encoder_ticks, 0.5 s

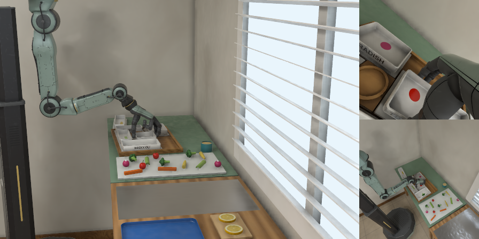R joints 22 -6 113 6 -71 -10, 513 -138 50, 0 -1 -100, 98 -22 0, 97, tips 20 0 149, 31 115 150, 8 116 150, -14 52 67. Torso joints 767. Base. Camera -382 -2372 743, 43 87 -25, 90 -44 0
2303,1985,3337,2113,1238,1936,97,20,0,149,31,115,150,8,116,150,-14,52,67,767,0,0,2048

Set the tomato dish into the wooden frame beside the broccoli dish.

2303,1984,3331,2113,1245,1936,101,20,-2,148,31,117,150,8,117,150,-14,52,67,766,0,0,2048
